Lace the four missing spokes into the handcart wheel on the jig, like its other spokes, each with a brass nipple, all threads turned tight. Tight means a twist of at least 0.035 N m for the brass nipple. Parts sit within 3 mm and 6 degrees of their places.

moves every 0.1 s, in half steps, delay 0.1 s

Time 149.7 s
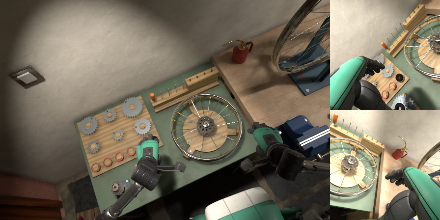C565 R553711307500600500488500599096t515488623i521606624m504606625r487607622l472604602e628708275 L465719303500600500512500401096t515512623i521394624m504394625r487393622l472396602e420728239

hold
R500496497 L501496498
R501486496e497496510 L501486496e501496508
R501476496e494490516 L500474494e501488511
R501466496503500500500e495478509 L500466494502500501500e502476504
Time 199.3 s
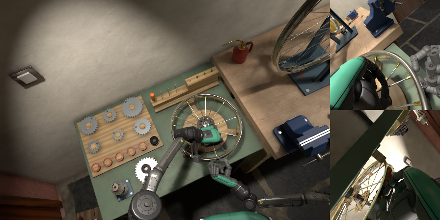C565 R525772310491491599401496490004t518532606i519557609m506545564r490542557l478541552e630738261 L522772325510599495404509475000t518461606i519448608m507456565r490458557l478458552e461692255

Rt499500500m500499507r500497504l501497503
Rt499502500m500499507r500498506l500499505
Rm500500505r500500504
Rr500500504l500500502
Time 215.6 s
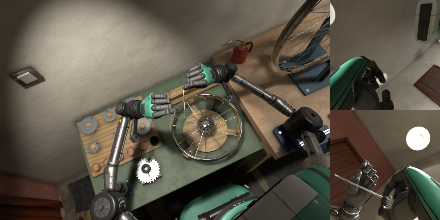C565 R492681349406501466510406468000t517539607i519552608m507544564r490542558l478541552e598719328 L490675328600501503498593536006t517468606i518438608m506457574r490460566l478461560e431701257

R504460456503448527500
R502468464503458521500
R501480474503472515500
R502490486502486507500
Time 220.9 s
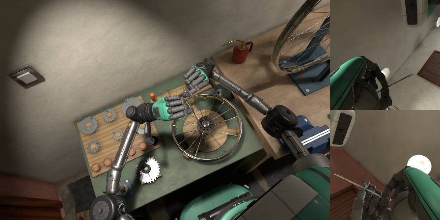C565 R494671337430484430542412478000t517538606i519552608m507544564r490542558l478541552e578714329 L502677329598502520489589544000t518461606i520448608m506457568r490460561l479460555e429703255

Rt500494501i499507500m500500502r500500501l500499501
Rt500490500i498512499m500499505r500499504l501498503 Lm500499498r499499499l500499498
Rt500492501m500499507l501498503
Rt500496499m500500506l500499505
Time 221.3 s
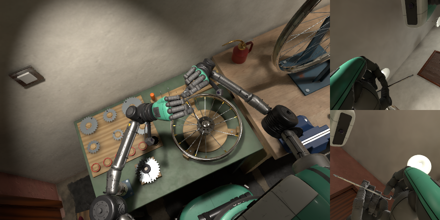C565 R494671337430484430542412478005t517531607i518560608m507544566r490541559l478540553e578714329 L502677329598502520489589544000t517461606i520448608m506456565r490459558l478459553e429703255

Rm500500505r500500502l500500504
Rr500500502
Rl500500502
Rr500500502
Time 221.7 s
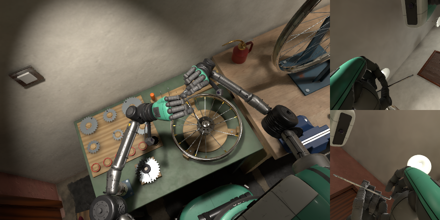C565 R494671337430484430542412478012t517528606i517566608m507543574r490541564l478539559e578714329 L502677329598502520489589544000t517461606i520448608m506456564r490458558l478459552e429703255

R502498501
R509500508r500500502
R518502516
R528506526
R531506532498502499500
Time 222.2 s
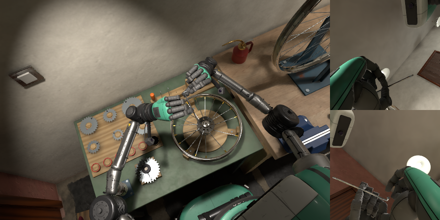C565 R496672340430484430542412478012t517528606i517566608m507543574r491540566l478539559e579714329 L502677329598502520489589544000t517461606i520448608m506456564r490458558l478459552e429703255

R521506531495512493500
R508504531493524486500
R503506537489536480500
R503512545484546473500
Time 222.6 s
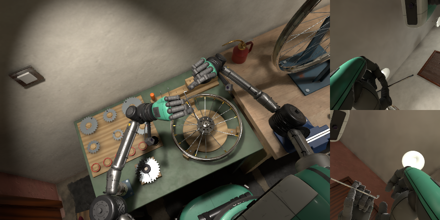C565 R500673346423486437535409477012t517528606i517566608m507543574r491541566l478539559e585715330 L502677330598502520489589544000t517461606i520448608m506456564r490458558l478459552e429703255

R505520552482550469500t500501500
R505526552484550470500
R505534552484552470500
R505540552482552469500
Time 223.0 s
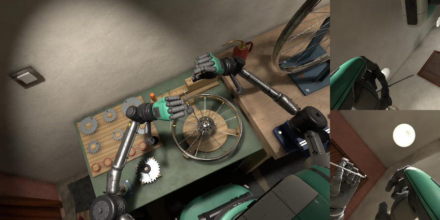C565 R500678358405499469507402481012t517528606i517566608m507543574r491541566l478539559e603718328 L502677329598502520489589544000t517461606i520448608m506456564r490458558l478459552e429703255

R507546553482552469500
R507552553481550470500
R507560553479550472500i500499500
R506566555478550470500
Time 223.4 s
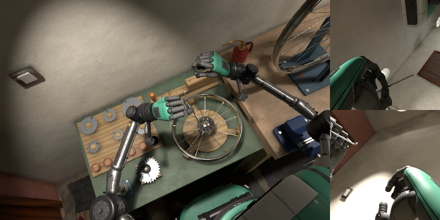C565 R501690373403523509477403500011t517528606i517566608m507543574r491541566l478539559e618718323 L502677329598502520489589544000t517461606i520448608m506456564r490458558l478459552e429703255

R507572556475550471500
R508576555472550474500
R508580555471548475500
R507582553470548474500
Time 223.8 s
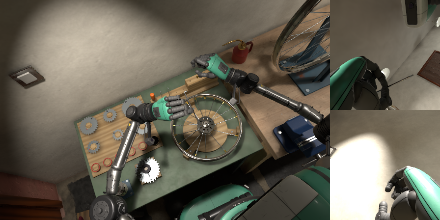C565 R503707386419546536463412530011t517529606i517565608m507543574r491541566l478539559e623718321 L502677329598502520489589544000t517461606i520448608m506456564r490458558l478459552e429703255

R507582551467548474500
R508582546466546476500
R506582545464544474500
R506580542463542473500
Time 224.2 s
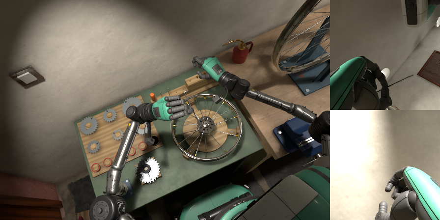C565 R506727397444570545464431562011t517529606i517565608m507543574r491541566l478539559e619718323 L502677329598502520489589544000t517461606i520448608m506456564r490458558l478459552e429703255

R504576538461540472500
R504572535458538472500
R504566530458536472500
R503560527458536472500
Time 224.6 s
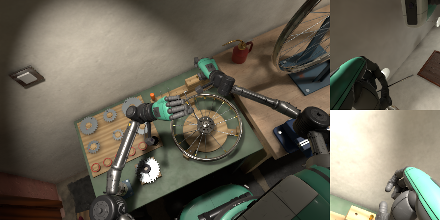C565 R508742404469588535473456586011t517529606i517565608m507543574r491541566l478539559e606718327 L502677329598502520489589544000t517461606i520448608m506456564r490458558l478459552e429703255

R502552523457538473500
R500542518459538478500
R501530511467530483500
R500520506479520487500
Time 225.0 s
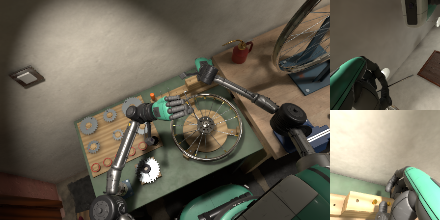C565 R510754409494599510493490599011t517529606i517565608m507543574r490541566l478539559e585713330 L502677329598502520489589544000t517461606i520448608m506456564r490458558l478459552e429703255

R500510503490510494500
R502502501
hold
hold
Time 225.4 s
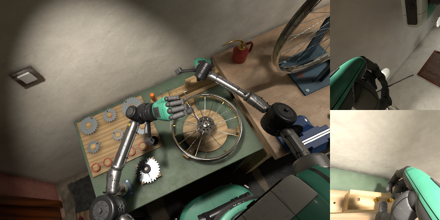C565 R510757409500600500502500600011t517529606i517565608m507543574r490541566l478539559e576710329 L502677329598502520489589544000t517461606i520448608m506456564r490458558l478459552e429703255

hold
hold
R499524502
R500546503
R499544502
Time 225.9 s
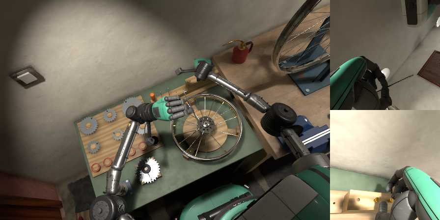C565 R510759409500600500503500600011t517529606i517565608m507543574r491541566l478539559e576711329 L502677329598502520489589544000t517461606i520448608m506456564r490458558l478459552e429703255

R499528502
R500514500
hold
hold
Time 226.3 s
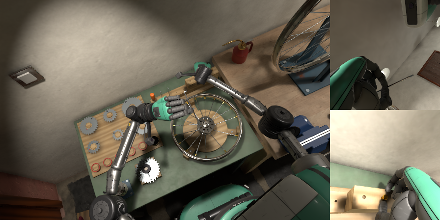C565 R510766410500600500502500600011t517529606i517565608m507543574r490541566l478539559e574713328 L502677330598502520489589544000t517461606i520448608m506456564r490458558l478459552e429703255

Rt500502500i500497500
Rt500505500i500495500
Ri501495500
Ri501495500
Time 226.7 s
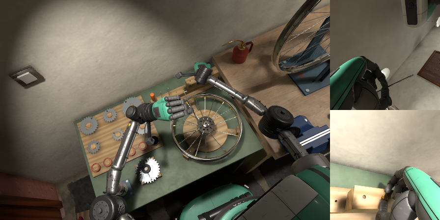C565 R510766410500600500502500600006t517531606i518562608m507543574r490541566l478539559e574713328 L502677329598502520489589544000t517461606i520448608m506456564r490458558l478459552e429703255

Ri501495500 Lt501497499
Rt500501500i500495500
Rt500502500i500495500
Ri500499500
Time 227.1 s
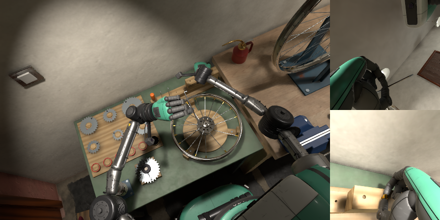C565 R510766410500600500502500600001t517534606i518556608m507543574r490541566l478539559e574713328 L502677329598502520489589544000t518461606i520448608m506456564r490458558l478459552e429703255

Rt500501499i500498499
Rt501502498i501497497m500500497r500500497l501500497
hold
Rt501504498i501496498m500500497
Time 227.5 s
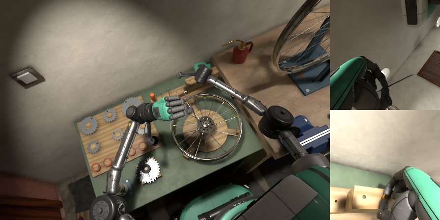C565 R510766410500600500502500600000t518534606i519555607m507543572r491541564l479539558e574713328 L502677329598502520489589544000t518461606i520448608m506456564r490458558l478459552e429703255

Rm500500497r499500497l501500498
Rt500503499m500500497l500500498
Rm500500497r500500497l500500498
Rm500500497r500501497l500501498 L500500500
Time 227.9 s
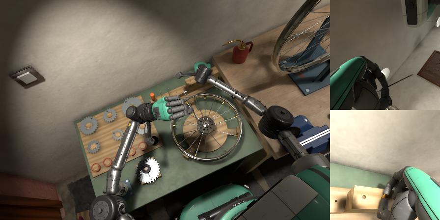C565 R510766410500600500502500600000t518535606i519555607m507544569r490540561l479539555e574713328 L502677329598502520489589544000t518461606i520448608m506456564r490458558l478459552e429703255

R500492500 L493510505502498513500
R500484500m500501498l500501498 L484524510502494528500
R500480500e505486507 L473538513502492544500
R500480497m500501498r500501499l500501499 L466550515500492555500
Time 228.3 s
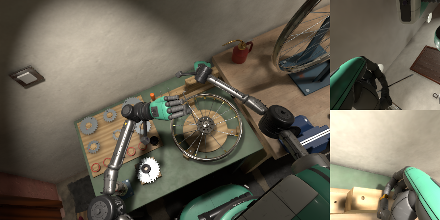C565 R510765410499600500502500600000t518535606i519555607m507544566r490541559l479540553e574713328 L500680331597512522480587544000t518461606i520448608m506456564r490458558l478459552e429701255

R501474498 L463554518495490561500
R498470499501498498500 L466556521488490561500
R498474496508490494500 L466558521479488558500
R498482493516480490500 L465560523474484554500e502450501
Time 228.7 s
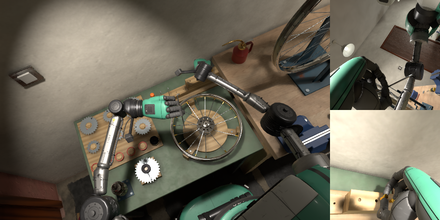C565 R510759410501600501501499600000t518535606i519555607m507545564r490542558l478541552e576710329 L491695335578557526438570536000t518461606i520448608m506456564r490458558l478459552e427691254

R496482489524470484500 L466560524468480549500
R493478484531462479500 L466558524464478545500
R490474478535458477500 L468558525460474540500
R491476477536458476500 L469558524460470534500
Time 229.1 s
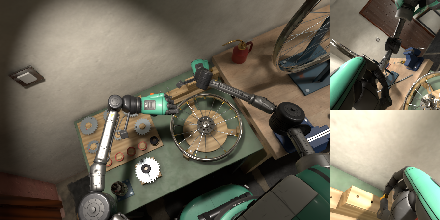C565 R509754407511597523476480595000t518535606i519555607m507545564r490542558l478541552e583712330 L482709340549585516413548510000t518461606i520448608m506456564r490458558l478459552e428682256

R491476474535460475500 L470556522460466531500
R491476471536462473500 L469554524461462530500
R490474465536462473500e538490501 L470554522461460527500
R490476462536462473500e538488501 L472552521465460525500
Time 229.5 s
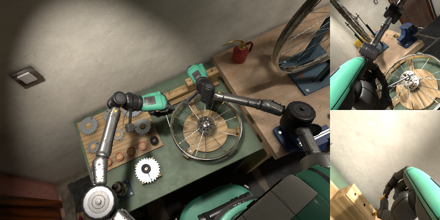C565 R507749403517586549447466578000t518535606i519555607m507545564r490542558l478541552e593712331 L475721344528596500406528478000t518461606i520448608m506456564r490458558l478459552e432678260

R490474460538462474500e537490500 L477542517472466521500
R489476454538464474500e538492499 L485530511483476514500
R489476448538464474500 L492512506493488508500
R489476443541464474500 L497504500497498503500
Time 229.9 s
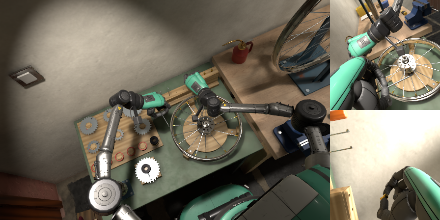C565 R505742394513561578419461544000t518535606i519555607m507545564r490542558l478541552e601710331 L469731347515598484413506451000t518461606i520448608m506456564r490458558l478459552e435676264

R488476437542464476500
R488476431541464477500 L501500498500500500500
R484478423541464480500e530490496
R482478416543464481500
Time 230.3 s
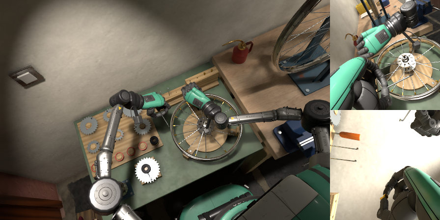C565 R501736380497533594405469508000t518535606i519555607m507545564r490542558l478541552e609709330 L469731347515597483413505451000t518461606i520448608m506456564r490458558l478459552e435675264

R482478408544464482500
R481478402541464486500
R482480398542464488500e517496496
R479482395539464491500
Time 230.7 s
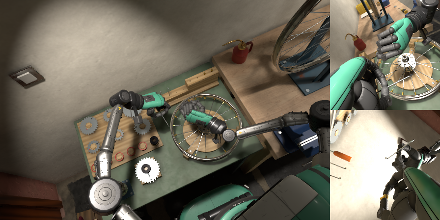C565 R496730359473504596405483474000t518535606i519555607m507545564r490542558l478541552e614708329 L469731347515597484413505451000t518461606i520448608m506456564r490458558l478459552e435675264

R479482395536466494500
R480486398532468496500
R483490419525474498500e496500502
R489494446517482499500
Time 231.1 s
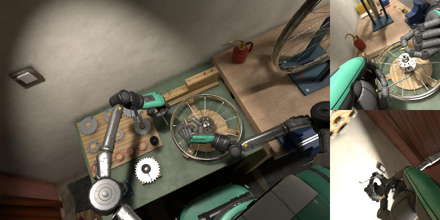C565 R491726336450481584414497449000t518535606i519555607m507545564r490542558l478541552e615709328 L469731347515598484413505451000t518461606i520448608m506456564r490458558l478459552e435675264

R494496474510490501500
R498498493
R500498500500500500500
hold
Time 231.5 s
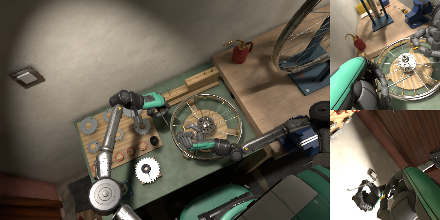C565 R490725331445476580418500443000t518535606i519555607m507545564r490542558l478541552e615709328 L469731347515598484413505451000t518461606i520448608m506456564r490458558l478459552e435675264

R500500500
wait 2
L500498500
B496499496
B485498484
